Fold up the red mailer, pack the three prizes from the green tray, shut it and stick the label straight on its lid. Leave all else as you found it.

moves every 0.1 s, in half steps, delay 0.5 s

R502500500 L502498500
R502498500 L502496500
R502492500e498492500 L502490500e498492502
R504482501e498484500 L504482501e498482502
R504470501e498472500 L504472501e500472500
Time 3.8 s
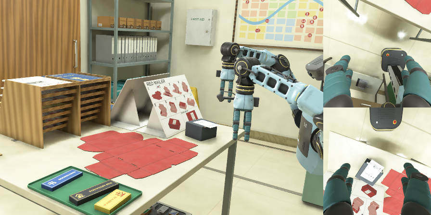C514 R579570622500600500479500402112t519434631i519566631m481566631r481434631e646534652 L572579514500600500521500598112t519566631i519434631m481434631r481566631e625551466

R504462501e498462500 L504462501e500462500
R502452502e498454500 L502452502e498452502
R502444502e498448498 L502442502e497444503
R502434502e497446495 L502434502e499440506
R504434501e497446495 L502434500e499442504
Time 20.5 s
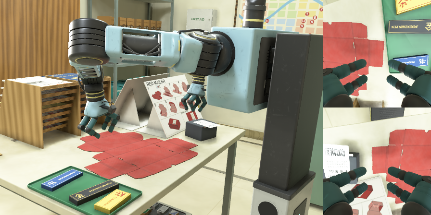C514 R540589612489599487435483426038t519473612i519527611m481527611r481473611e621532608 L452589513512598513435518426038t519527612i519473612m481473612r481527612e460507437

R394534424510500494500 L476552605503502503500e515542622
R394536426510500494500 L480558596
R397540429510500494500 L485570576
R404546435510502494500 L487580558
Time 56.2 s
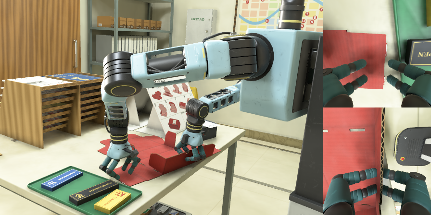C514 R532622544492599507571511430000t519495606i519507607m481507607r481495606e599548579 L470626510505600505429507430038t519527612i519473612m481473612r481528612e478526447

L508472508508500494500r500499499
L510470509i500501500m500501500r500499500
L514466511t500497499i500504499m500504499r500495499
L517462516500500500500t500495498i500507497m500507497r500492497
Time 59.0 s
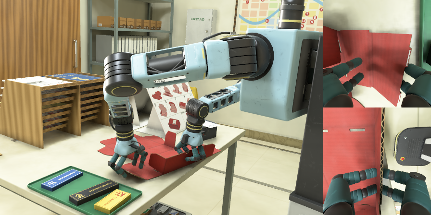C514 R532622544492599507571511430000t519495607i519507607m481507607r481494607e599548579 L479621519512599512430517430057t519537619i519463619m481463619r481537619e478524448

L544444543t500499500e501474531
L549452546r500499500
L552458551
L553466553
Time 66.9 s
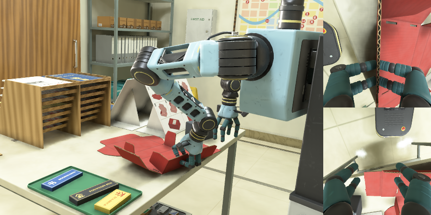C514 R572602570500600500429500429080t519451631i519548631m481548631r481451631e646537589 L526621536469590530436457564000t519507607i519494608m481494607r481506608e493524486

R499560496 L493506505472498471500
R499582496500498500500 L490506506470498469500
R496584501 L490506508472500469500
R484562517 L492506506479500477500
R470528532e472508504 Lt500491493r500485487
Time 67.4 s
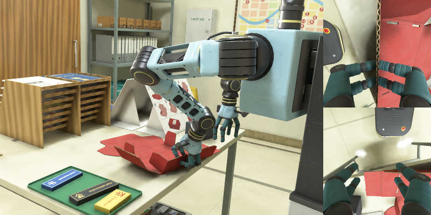C514 R572602570500600500429500429080t519451631i519548631m481548631r481451631e646537589 L526622536473593526434463565000t519507607i519494608m481494607r481506607e493524485

R458502542
R449492542
R442492536
R436492528
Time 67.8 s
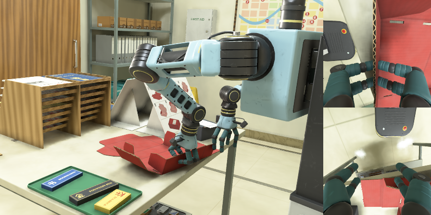C514 R572616570500600499430500429080t519451631i519548631m481549631r481452631e644542587 L525622537491599509429487569000t519506606i519494608m481494607r481506607e491522484

R432494519
R430496511m500501500
R432498503
R433498495
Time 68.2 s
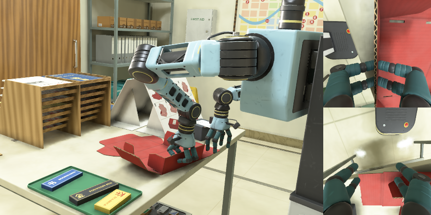C514 R564616577500600499430500428080t519451631i519548631m481548631r481452631e637543588 L525622537493599507429490570000t519506606i519494607m481494607r481506607e491522484

R439498482
R446498469i500501500
R461500454
R478502446 Lt500491494i500516485r500485488
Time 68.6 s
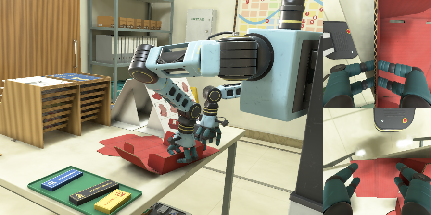C514 R553616580500600499430500429080t519451631i519548631m481548631r481452631e627545588 L525622537493599507429490570000t519506606i519494607m481494607r481506607e491522484

R493504443i500502500
R501498453
R502476482
R495446511t500504500i500497499m500496500r500505499
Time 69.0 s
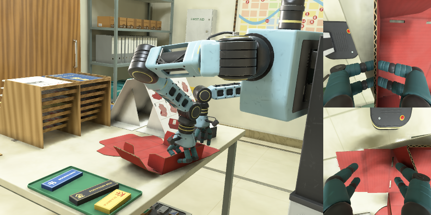C514 R544616577500600499430500429080t519451631i519548631m481549631r481452631e620547586 L525622537493599507429490570000t519506606i519494607m481494607r481506607e491522484

R492416527i500496500
R491406529t500507495i500491492m500491492r500509491
R501430533497500503500t500513485i500485484m500487485r500517482 L500502498
R511466540492500506500t500515482i500485482m500484482 L498496498
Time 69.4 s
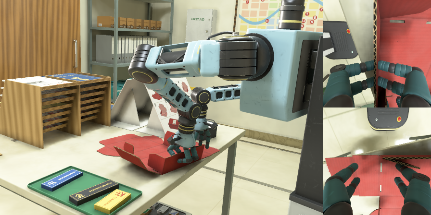C514 R543615568500600500430500429080t519451631i519548631m481549631r481452631e617549585 L525622537493599507429490570000t519506606i519494607m481494607r481506607e491522484

R522496546490502508500t500510489i500491491m500490491r500508492 L495496493
R526506547490502508500t500503499i500494498m500492497r500506498 L492496490500502500500
R527508545491502510500t500502497i500498496m500497496r500502497 L489498483t500491494i500516484m500516485
R525508543491500510500t500506497i500492496m500492496r500508496 L489500483
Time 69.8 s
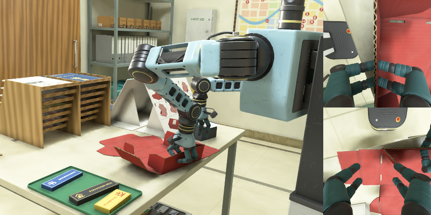C514 R541602573499600500430499429061t519461626i519538625m481540625r481462624e617544588 L525622537493599507429490570000t519506607i519494607m481494607r481506607e491522484

R525514543491500510500t500512493i500484491m500484492r500516491 L493506486
R527522543492500508500t500501499i500498498m500498498r500502498 L495510493
R531542544492500506500t500504496i500494495m500494494r500506495 L499510496
R535564545495500505500t500494501i500509502m500509501r500490502
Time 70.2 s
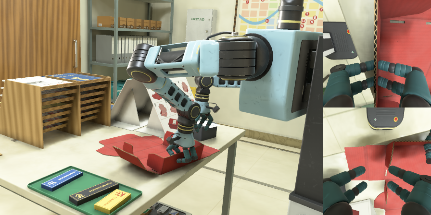C514 R544601580495600494430493429042t519470616i519529616m481528616r481472615e623543589 L524621537493599507429490570000t519507607i519494608m481494607r481506607e490522483

R539588544m500508502e522510493 L498510498500500500500
R540596542r500492503
R530572529
hold
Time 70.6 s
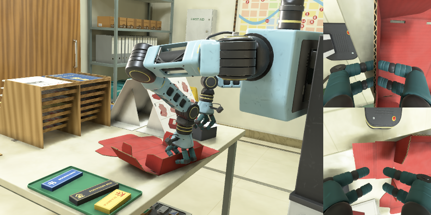C514 R549605588489599489430484430026t519477611i519520610m481520610r481481609e631542589 L523622535493599508430490570000t519507607i519494608m481494607r481506607e489522481

R505512503
hold
hold
hold
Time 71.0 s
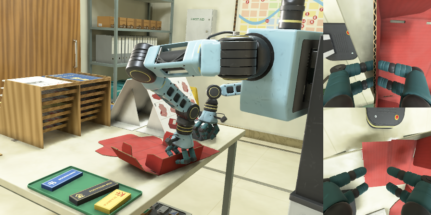C514 R555619595488598487431482430037t519473612i519527612m481527612r481473611e634544588 L523622535493599508430489571000t519506607i519494607m481494607r481506607e489522481

hold
hold
R496498499
hold
hold
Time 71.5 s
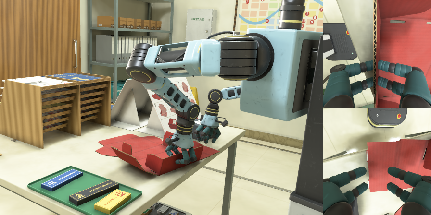C514 R556621596488598488431483430038t519473612i519527612m481527612r481473612e635545588 L523622535493599508430489571000t519506607i519494607m481494607r481506607e489522481

hold
R500502498
R500512500500502500500
R500524500 Lt500492495i500516484m500516484r500485489
R498534500
R497536497
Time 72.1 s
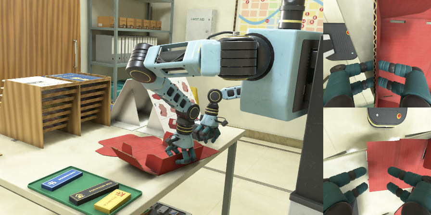C514 R556621596488598488431483430038t519473612i519527612m481527612r481473612e634545588 L523622535493599508430489571000t519506607i519494607m481494607r481506607e489522481

R492526492
R489512487
R487498487
R487492487
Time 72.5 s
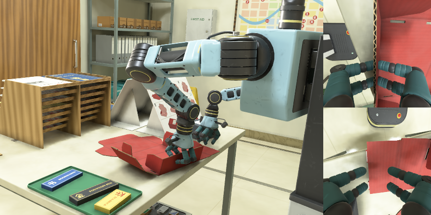C514 R556624596488598487430483431038t519473612i519527612m481527612r481473612e633546587 L523622535493599508430489570000t519506607i519494607m481494607r481506607e489522481

R488484489502500498500
R492478490503500497500
R490472490503500497500
R489470487503500497500
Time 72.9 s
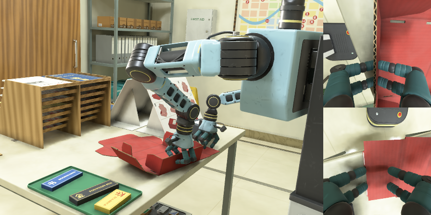C514 R555627595488598488430483431038t519473612i519527612m481527612r481473612e632547586 L523622535493599508430489570000t519507607i519494607m481494607r481506607e489522481

R487466485503500497500t500502499i500498499m500498499r500503499
R484464480505500495500t500504498i500495498m500495498r500506498
R481464477505500495500t500505498i500494498m500494498r500507497
R475464474505500495500i500496499m500496499r500506498
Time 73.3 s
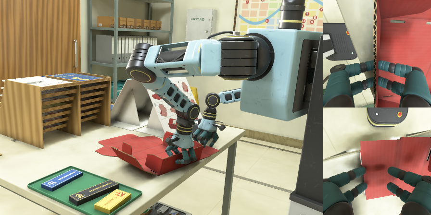C514 R554625594489599489430484431039t519471613i519527612m481527612r481471613e631547587 L523622535493599508430489570000t519506607i519494607m481494607r481506607e489522481

R472468471503500495500t500504499
R470472469503498497500t500503499i500501500m500501500r500505499
R469480466t500502499r500503499
R467484464500500498500t500501500i500503501m500503501
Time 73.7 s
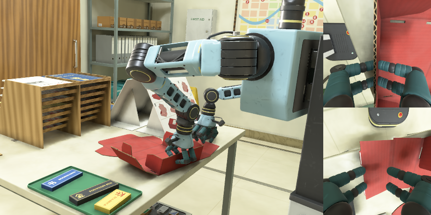C514 R552618593492599492429489430035t519472612i519523610m481524611r481472613e630545588 L523622535493599508430489570000t519506607i519494607m481494607r481506607e489522481

R465488463r500501500
R470492469t500501500i500503501m500502501r500502500
R495502493495500503500t500500501i500503501m500502501r500501500
R524512520492500508500t500496504i500506504m500506504r500496504
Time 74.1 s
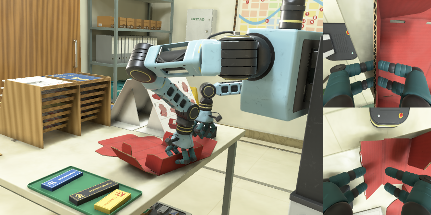C514 R549613590495600495429492430034t519472612i519522610m481523610r481472612e627545588 L523622535493599508430489570000t519507607i519494607m481494607r481506607e489522481

R546522541490500510500t500494505i500508505m500508505r500494505
R551528547489500512500t500494505i500507505m500508505r500493505
R544538541491500510500t500492506i500507505m500507505r500492506
R534544532494500509500t500495504r500495504
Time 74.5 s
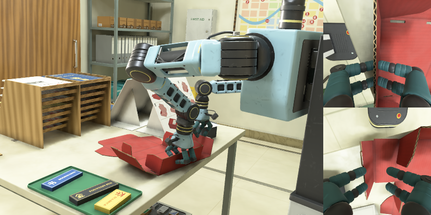C514 R544610585496600495429493430036t519473611i519525611m481525611r481473611e622545588 L523622535493599508430489570000t519506607i519494607m481494607r481506607e489522481

R520556519t500498501m500503502r500497502
R505558505
R484544482
R463520463500500500500e466512494
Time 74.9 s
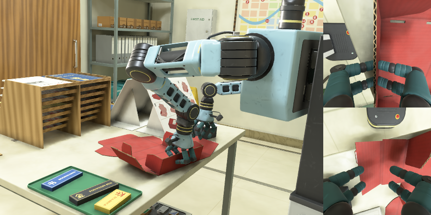C514 R551615591490599489429485431052t519466618i519533617m481534617r481466617e631545588 L523622535493599508430489570000t519506607i519494607m481494607r481506607e489522481

R458486458
R463458465
R472438471
R475428474
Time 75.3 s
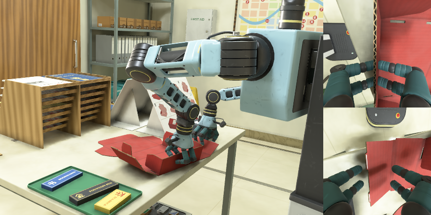C514 R553624593488598488430483431056t519464619i519536619m481536619r481463619e632547587 L523622535493599508430489570000t519506607i519494607m481494607r481506607e489522481

R474424471 Lt500492496i500516483m500516483
R468426468
R463430463
R458438460t500500501r500501500
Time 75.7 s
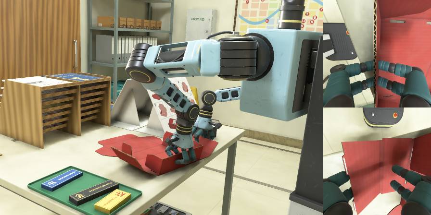C514 R547619587488598488430483431057t519463619i519536619m481536619r481463619e628547587 L523622535493599508430489570000t519506607i519494607m481494607r481506607e489522481

R453444454
R450452450
R447460445t500501500
R445470442
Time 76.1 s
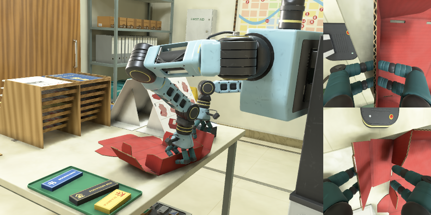C514 R542607582488598488430483431057t519463619i519536619m481536619r481463619e625545588 L523622535493599508430489570000t519507607i519494607m481494607r481506607e489522481

R444480442
R450488450i500492494m500492494
R482492481t500500501
R520498519t500499500
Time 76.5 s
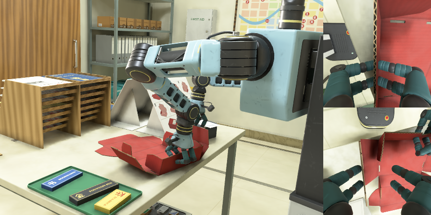C514 R534599575488598488430483431058t519462620i519536619m481536619r481463619e617544588 L523622535493599508430489570000t519507607i519494607m481494607r481506607e489522481

R552500549t500505498i500498501m500498501r500508498
R564496562
R565478564t500506497i500498501m500498501r500508497
R560460561t500504498i500497499m500497499
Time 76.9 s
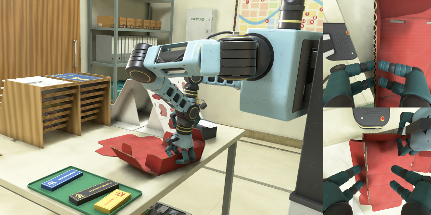C514 R526596567488599488430483431052t519463620i519531615m481531615r481463619e608545585 L523622535493599508430489570000t519507607i519494607m481494607r481506607e489522481

R544462543t500504498i500496498m500496498r500505497
Rt500504498i500495497m500495497r500505497
Rt500504498i500495497m500495497r500506497
R502498500t500501498i500503500m500503500r500498499
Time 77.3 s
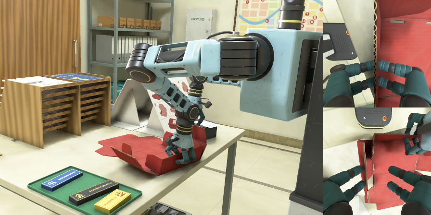C514 R535595576487598488430482431045t519467618i519529615m481529616r481469617e618543588 L523622535493599508430489570000t519507607i519494607m481494607r481506607e489522481

Rt500504497i500495496m500495496r500506496
Rt500498500i500503500m500503500r500497500
Rt500504498i500494496m500494496r500506496 L500500498500500500500
Rt500510493i500489493m500489493r500512492
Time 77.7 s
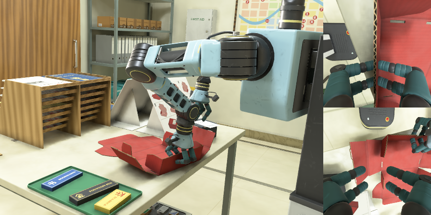C514 R541590581487598488430482431035t519472615i519524613m481524613r481475614e624540590 L523622535493599508430489570000t519507607i519494607m481494607r481506607e489522481

Rt500513491i500485490m500485490r500517489
Rt500508494i500489493m500489493r500512492
Rt500502498i500496498m500496498r500504497
Rt500490503i500515506m500515506r500485506 L500502498
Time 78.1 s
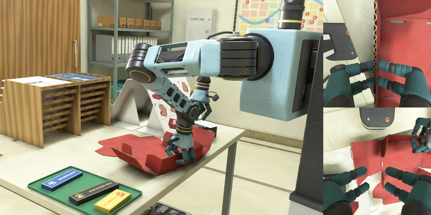C514 R541590581488598488430483431033t519474613i519523611m481523611r481476612e624540590 L523622535493599508430489570000t519507607i519494607m481494607r481506607e489522481

Rt500488505i500518509m500518509r500482509 L500508498
R501498496 L500512498
hold
R500498498 L500512498498500500500
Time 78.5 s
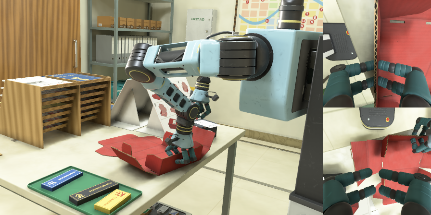C514 R541590581488598488430483431009t519485607i519510603m481509603r481491603e624540590 L522621535492599508430489570000t519507607i519494607m481494607r481506607e489522481

hold
Rr500499500
hold
hold
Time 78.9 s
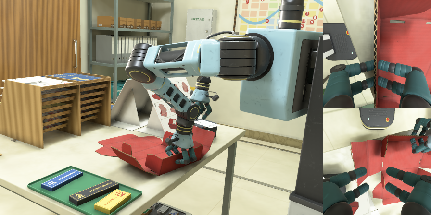C514 R541590581488598488430483431036t519473611i519525611m481525611r481475611e624540590 L523622535492599508430489570000t519507607i519494607m481494607r481506607e489522481

R467512517517500514500t500502499i500497499m500498499r500502499 Lr500486490
R433526534533500528500t500507497i500490496m500490496r500510496
R405538546546502539500t500502499i500496499m500496499r500504499
R397542548549502544500t500507496i500490494m500490494r500510494
R401544547547502544500t500498500i500504500m500504500r500497500
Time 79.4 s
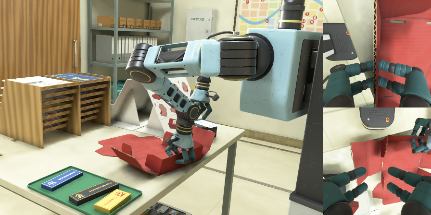C514 R541590581488598488430483431038t519473611i519527612m481527612r481473612e624540590 L523622535492599508430489570000t519507607i519494607m481494607r481506607e489522481

R408546545542500540500t500499500i500503500m500502500r500498500
R419550541536500533500
R428554535529500525500
R440560527521500517500m500501500
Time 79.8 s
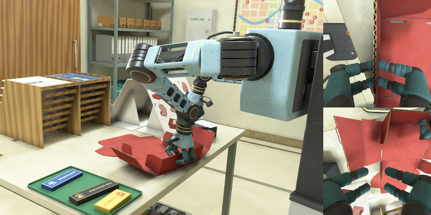C514 R530594587474596504432485428028t519477610i519521609m481521610r481478610e622542589 L523622535492599508430489570000t519507607i519494607m481494607r481506607e489522481

R450564521512500511500r500499500
R459568519
R465566517t500505500i500495500m500495500r500505500
R477546511m500495500r500505500
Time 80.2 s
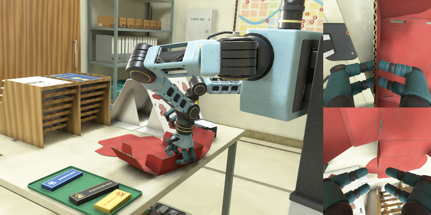C514 R515602595456586525434488426030t519477609i519523609m481522609r481478609e616547586 L523622535492599508430489570000t519507607i519494607m481494607r481506607e489522481

R487524505t500505500i500495500m500495500r500505500
R496508501t500505500i500495500m500495500r500505500
Rt500505500i500495500m500495500r500505500
Rt500505500i500495500m500495500r500505500
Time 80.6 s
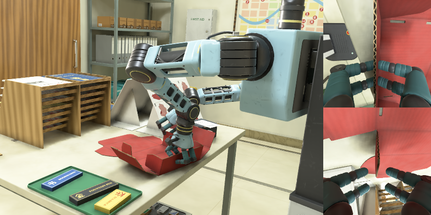C514 R506614600451582530435489425029t519478609i519523609m481522609r481478609e608552580 L523622535492599508430489570000t519507607i519494607m481494607r481506607e489522481

Rt500505500i500495500m500495500r500505500
Rt500505500i500495500m500495500r500505500
Rt500505500i500495500m500495500r500505500
Rt500505500i500495500m500495500r500505500
